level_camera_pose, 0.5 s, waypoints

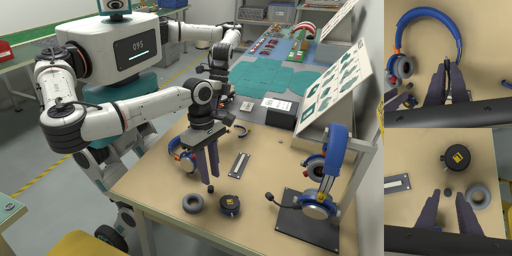R 47 529 531, 15 98 -14, -71 0 -70, 32. L 63 508 753, -13 93 -35, 51 37 78, 10. Base. Camera 592, -1 56 83, 100 1 0
R512632383515598486429500430032 L516627438487593465551537578010 B500500500

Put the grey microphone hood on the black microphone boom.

L510626441485592465565536567000
